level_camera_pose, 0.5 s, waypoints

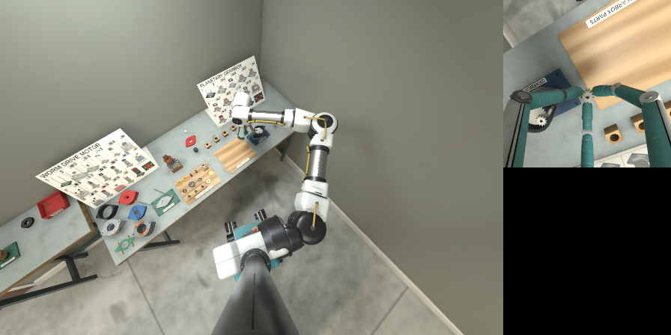R -41 907 554, 2 100 0, -94 2 33, 16, tips 0 -14 200, 13 7 199, -12 7 199. Base. Camera 1013, 0 93 36, 100 0 0
R490727389502600500406502533016t500500500i500500500m500500500 B500500500

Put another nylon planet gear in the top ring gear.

R511722406503600501404503529001t500505499i495496498m505496498
